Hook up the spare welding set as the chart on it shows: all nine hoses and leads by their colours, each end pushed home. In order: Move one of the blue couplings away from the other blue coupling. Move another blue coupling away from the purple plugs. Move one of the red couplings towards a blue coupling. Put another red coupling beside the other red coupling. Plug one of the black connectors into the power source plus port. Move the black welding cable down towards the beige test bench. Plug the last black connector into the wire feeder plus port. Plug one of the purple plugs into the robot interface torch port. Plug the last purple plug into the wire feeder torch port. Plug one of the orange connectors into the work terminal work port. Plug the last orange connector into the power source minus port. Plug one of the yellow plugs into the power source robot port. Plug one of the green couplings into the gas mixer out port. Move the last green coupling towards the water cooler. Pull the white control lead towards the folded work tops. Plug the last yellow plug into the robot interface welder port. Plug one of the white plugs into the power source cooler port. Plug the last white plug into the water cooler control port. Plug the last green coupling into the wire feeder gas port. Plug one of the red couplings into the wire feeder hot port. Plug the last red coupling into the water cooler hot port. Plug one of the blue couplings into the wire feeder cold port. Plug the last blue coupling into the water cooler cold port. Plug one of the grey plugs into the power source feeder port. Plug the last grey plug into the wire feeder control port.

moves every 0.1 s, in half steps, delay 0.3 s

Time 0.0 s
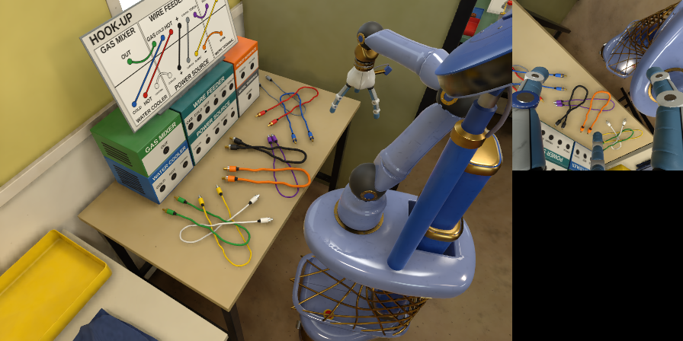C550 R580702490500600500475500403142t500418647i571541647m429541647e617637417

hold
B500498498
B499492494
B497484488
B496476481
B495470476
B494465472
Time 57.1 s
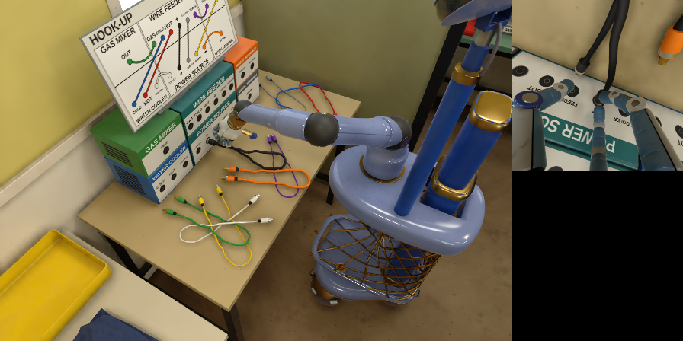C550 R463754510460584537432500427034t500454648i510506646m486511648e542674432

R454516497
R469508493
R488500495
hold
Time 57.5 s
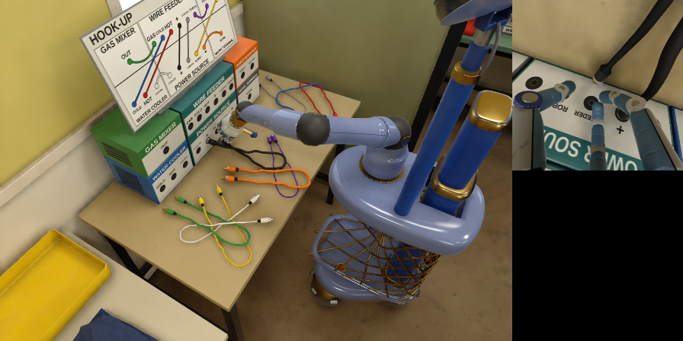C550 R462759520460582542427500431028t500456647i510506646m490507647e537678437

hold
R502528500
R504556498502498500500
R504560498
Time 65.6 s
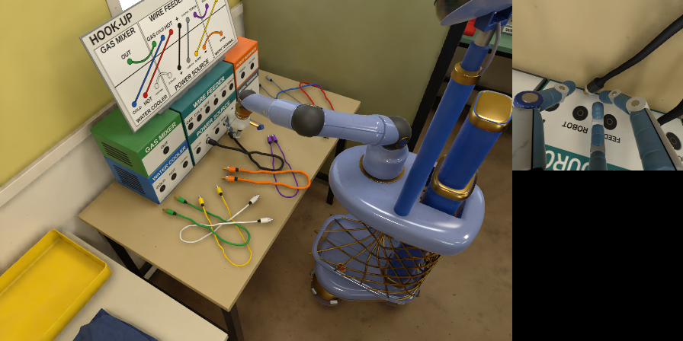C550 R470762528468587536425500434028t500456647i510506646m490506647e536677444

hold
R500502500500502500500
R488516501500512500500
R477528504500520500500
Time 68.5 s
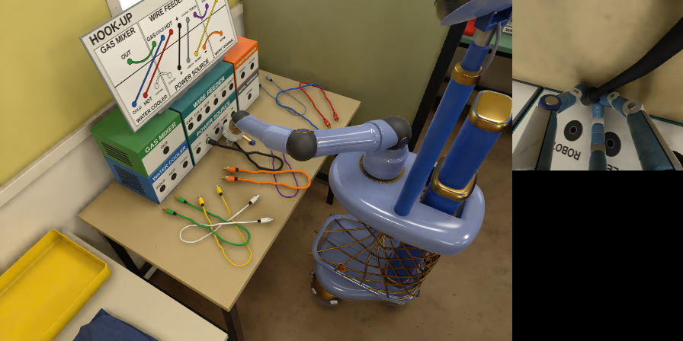C550 R464773530471581551413500451014t500473651i506507647m493505646e531696438

R496458504502500500500t500543473i465472461
hold
hold
hold
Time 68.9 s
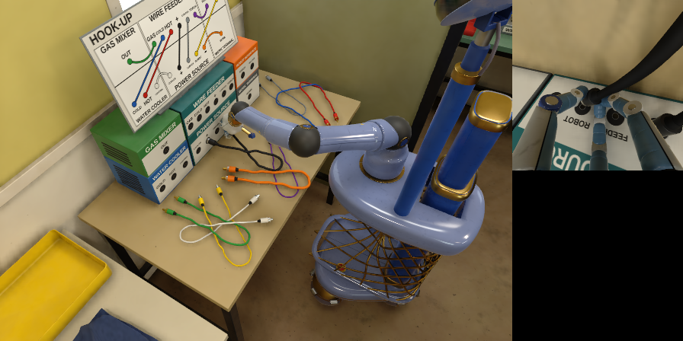C550 R464763530471581551413500451013t500476650i504509647m494508646e533690437

hold
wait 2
R524494486
R551490469502496502500
R569470455502486502500
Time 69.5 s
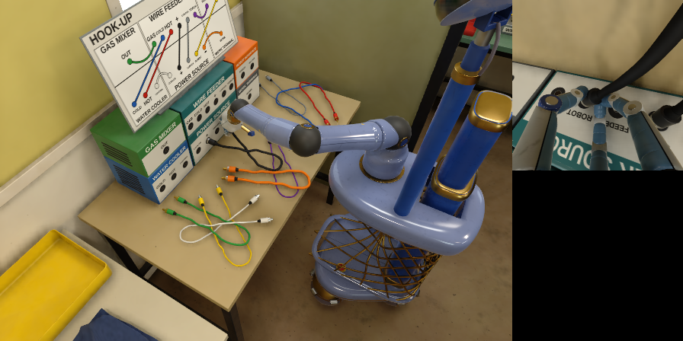C550 R464760530472581551413501451013t500476650i504509647m494508646e533690437

R571442453502474500500i466471461
R550412463502460500500
R522390478502448500500
R507380489502444500500e588376565
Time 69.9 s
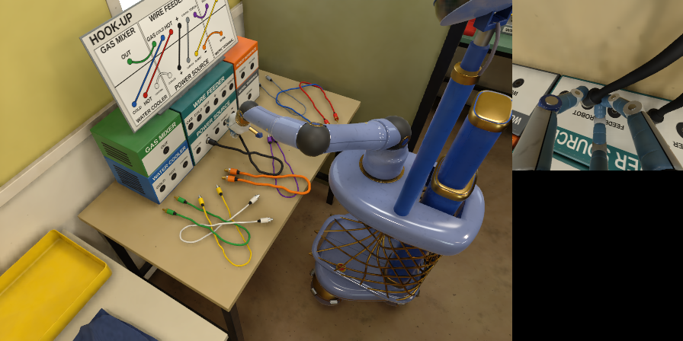C550 R473757524468580551415500447013t500476650i504510647m494508646e539680431

R501388494504446500500
R475426509502460502500t500542474i467470460m534477464
R449468527500476502500
R442494534500488500500
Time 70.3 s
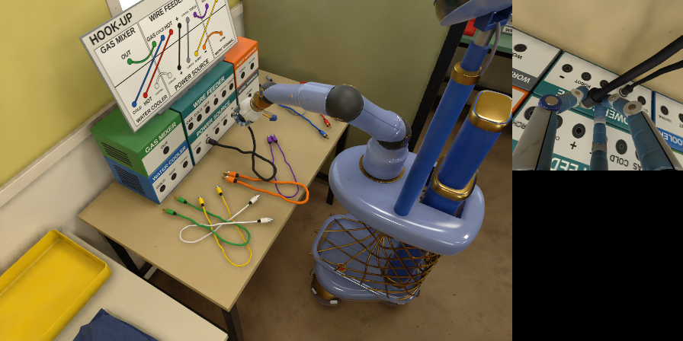C550 R479735518451578538439500420013t500476650i504510647m494508646e558652438

R453502529
R474502515
hold
R500498500
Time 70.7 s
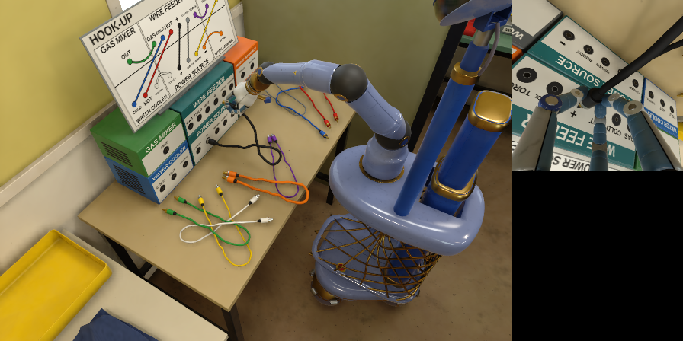C550 R470725522443577528457501410013t500476650i504509647m495508646e558648448

R500498500498500500500i466469460m533476465
hold
R500500500
hold
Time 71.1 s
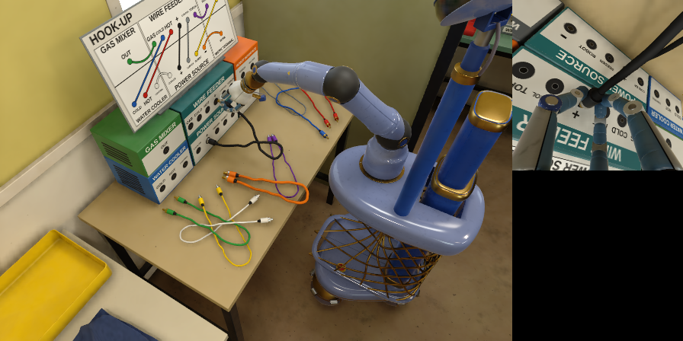C550 R467726524443577528458501409013t500476650i505509647m495508646e555650449

hold
hold
hold
hold
hold
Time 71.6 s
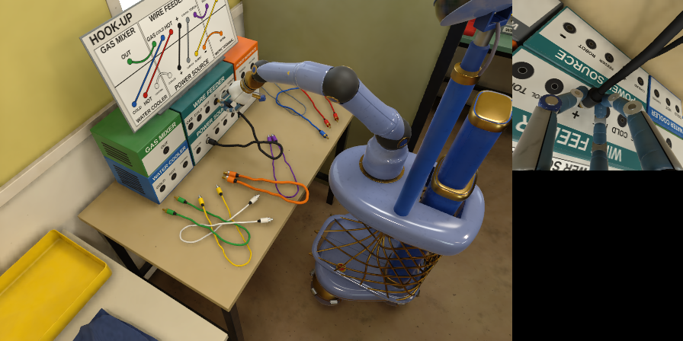C550 R467726524443577527458501409013t500476650i505509647m495508646e555650450

hold
hold
hold
hold
hold
hold
hold
Ri466469458
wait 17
R498498502495502489500
R493500505488504481500
R491502505486504478500
R493500505488504481500
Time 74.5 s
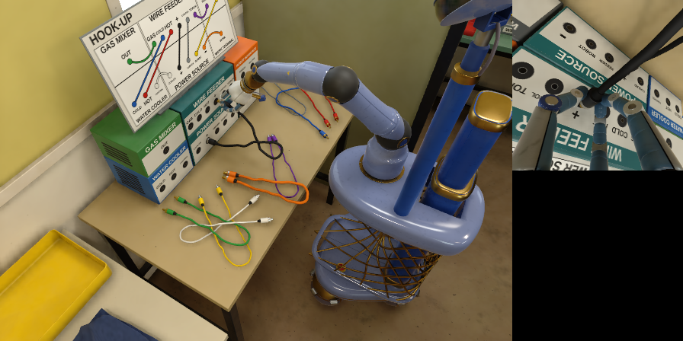C550 R467726524443577527458501409013t500476650i505509647m495508646e555650450

R498500504493502489500
R500500502496500496500t500542475i466469457
hold
hold
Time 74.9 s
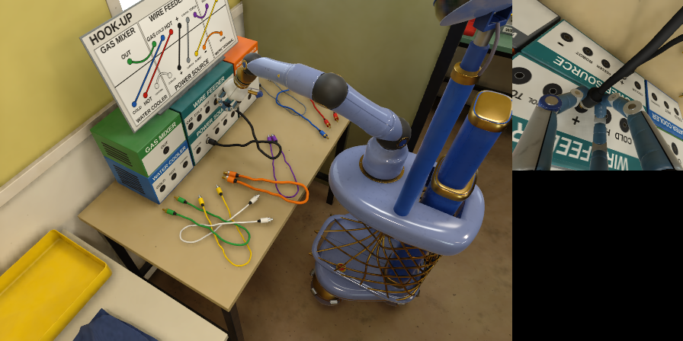C550 R466726525455587522455499411013t500476650i505509647m495508646e547657451

hold
hold
hold
hold
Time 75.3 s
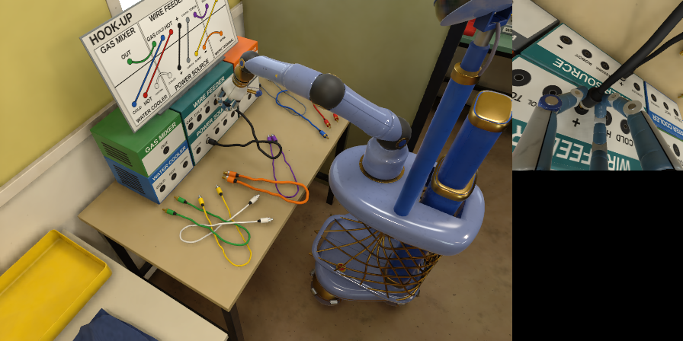C550 R466726525457588521454499411013t500476650i505509647m495508646e547658452

hold
hold
hold
hold
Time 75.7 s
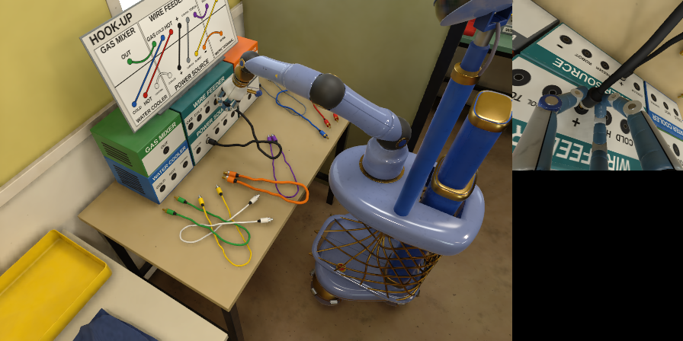C550 R466726525457588521454499411013t500476650i505509647m495508646e547658452

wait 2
R492496501496504496500i465469456
R486496503495508493500
R485498507497506494500
R489498507
hold
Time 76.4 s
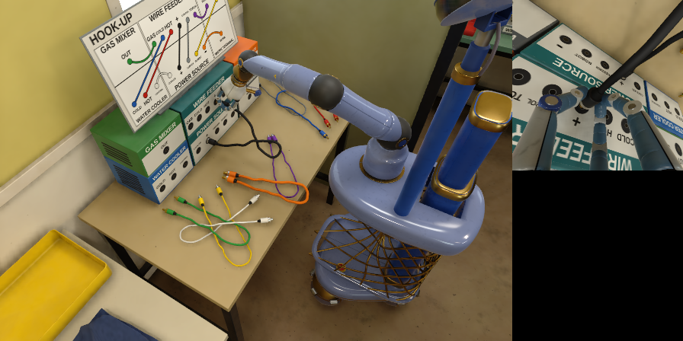C550 R465726525459589521452498412012t500476650i505509647m495508646e546658452

R498498502
hold
hold
hold
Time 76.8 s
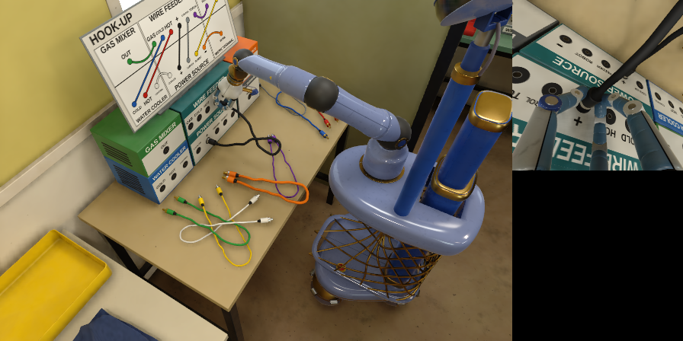C550 R463726526461590521451499413012t500476650i505509647m495508646e543661454

hold
hold
hold
R500500502503500506500
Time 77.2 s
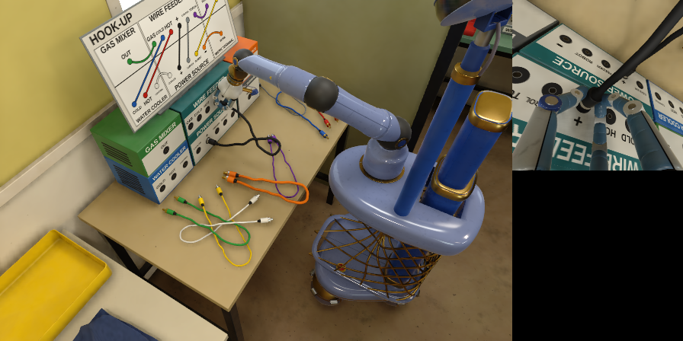C550 R463726526461590521451499413012t500476650i505509647m495508645e543661454

R500500502507500515500
R500498500510500517500
R500498502510500517500
R498498502510500517500
R500496502509500515500
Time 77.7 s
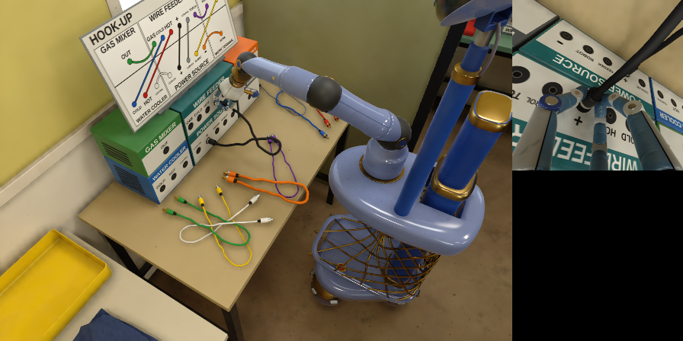C550 R463726526455586524451498413012t500476650i505509647m496508645e545660452

R500494500505500511500t500542476i465468455m532476466
R500494500
hold
R500494502502500500500
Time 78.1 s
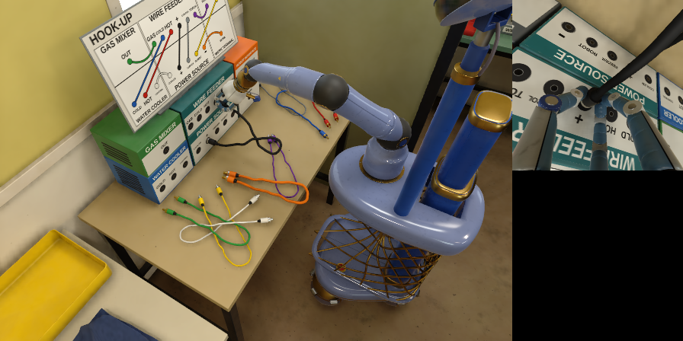C550 R462727526446579529451498413012t500476650i505508647m496508645e549656449

hold
hold
hold
R492494501496502496500
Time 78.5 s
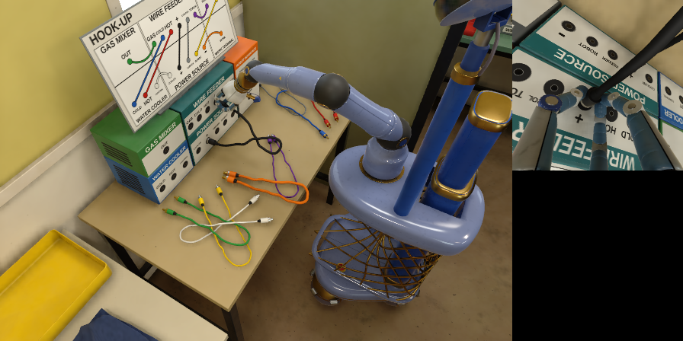C550 R462727526445578530450498413012t500475650i505508647m496507645e549656449

R488496503491502491500
R483494506491500487500
R483492508491500485500
R481492508491502485500t500545472i463475461
R481492508491502487500
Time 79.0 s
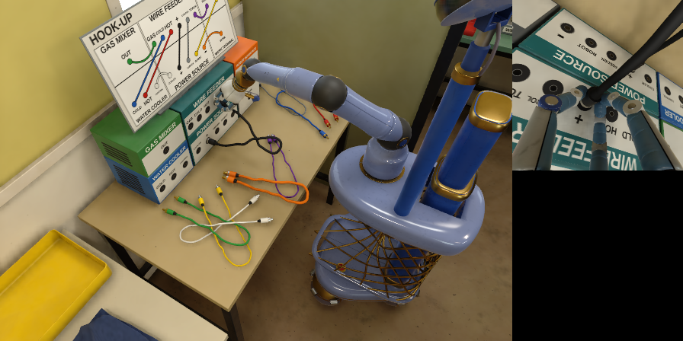C550 R462727526449581528449497414012t500475651i506507647m496507645e547658450

R481494508495504491500
R481498508500504500500
R487500505505494507500
R493500505507484513500
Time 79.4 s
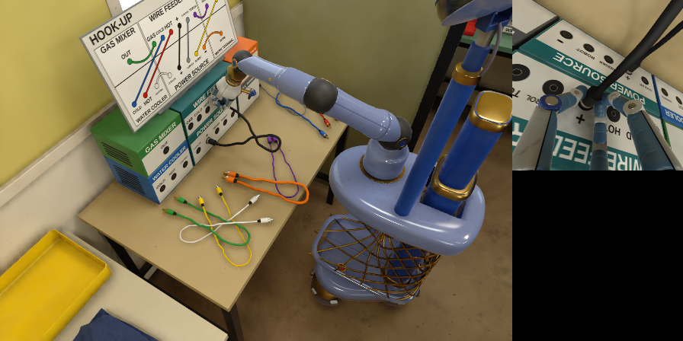C550 R461726527460589523447498415012t500475650i506508648m497507645e542663454

R492504503508490517500
R490504501510500519500
R494504497507502513500t500543473
R498504496
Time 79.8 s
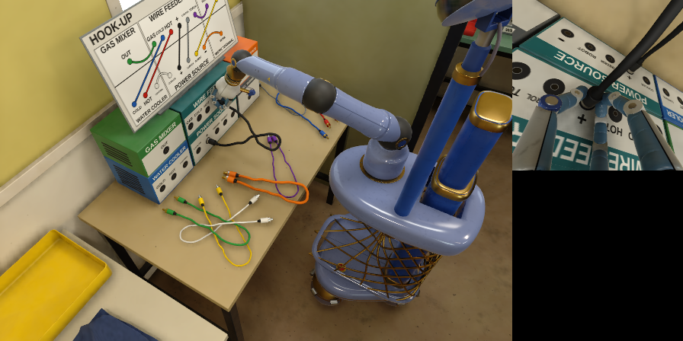C550 R460726528458588524448498415012t500476650i507508648m497508645e542662455

R501502494
R501502494
R498502496
R494500499
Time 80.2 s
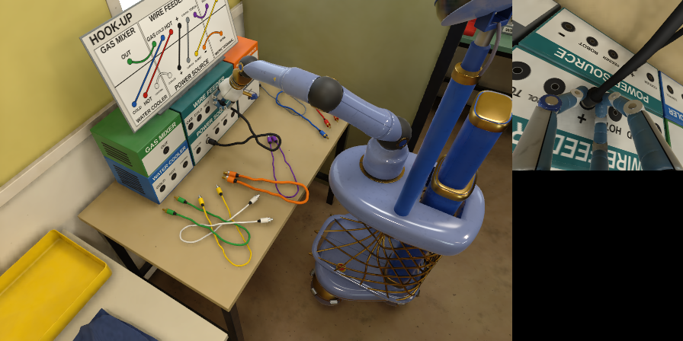C550 R460726528450582528448497414013t500476650i506509648m497508645e545659451

hold
hold
R494502497502500502500t500527486i476481479m516484485
Rt500490498i504497499m493498501
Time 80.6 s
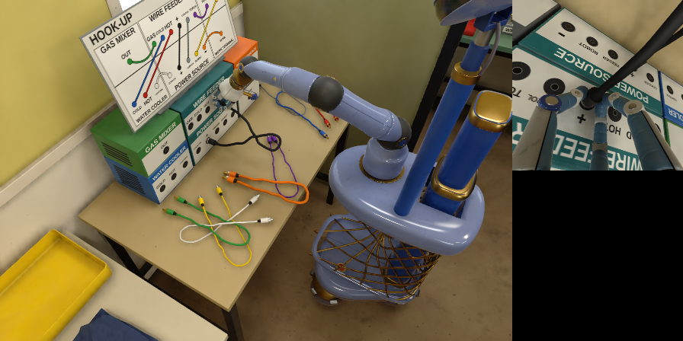C550 R460726528450582528449497414013t500476650i506509648m497508645e545659451

R494502499500498500500t500489496
Rt500490495
Rt500485497i503499500m495500502
R502500500t500481500i504498500m495500502
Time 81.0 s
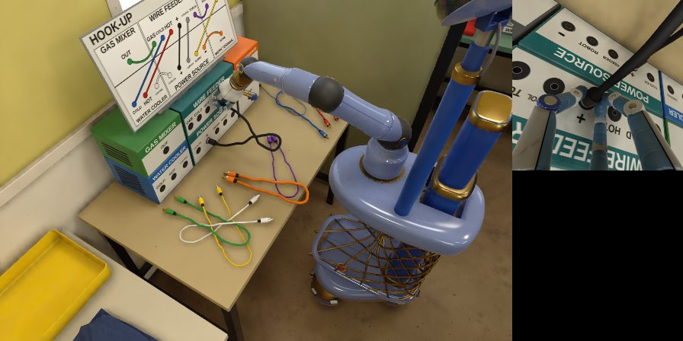C550 R460726527449581528448498414014t500473649i507508647m496507645e546659450

Rt500487503i504496500m495499502
Ri504495500
Ri502495500m498499500
Ri500495499m501499499
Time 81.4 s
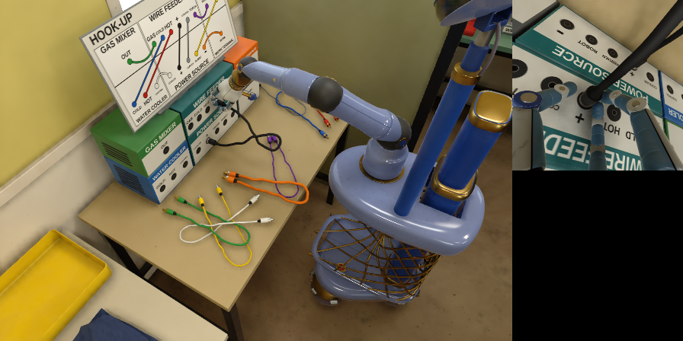C550 R459727527449582528449498414027t500459645i510507647m490506647e545659451

Rt500501500i498496499m503499498
Ri496496499m504499498
R504498500i495497498m505500497
R511488491i494497498m505500498
R524476478i494498497m503500499
